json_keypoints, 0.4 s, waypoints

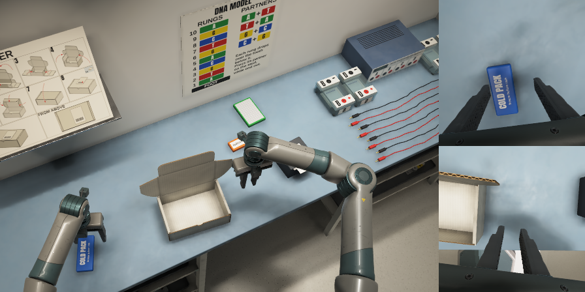R 645 -164 146, 0 0 -100, 0 -100 0, 30. L 640 415 75, 0 0 -100, -24 -97 0, 84. Base. Camera -51 261 1685, 48 -21 -85, -32 -94 5
{"right": {"points": [644.8, -164.8, 266.4, 644.8, -139.5, 146.5, 644.6, -189.2, 146.3]}, "left": {"points": [639.5, 415.5, 195.1, 627.1, 364.9, 75.1, 652.1, 465.9, 75.1]}, "base": [0.0, 0.0, 0.000]}

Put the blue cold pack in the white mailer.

{"right": {"points": [644.3, -164.5, 266.5, 644.2, -139.2, 146.6, 644.0, -188.9, 146.4]}, "left": {"points": [618.1, 446.0, 159.2, 605.7, 395.4, 39.2, 630.7, 496.5, 39.2]}}
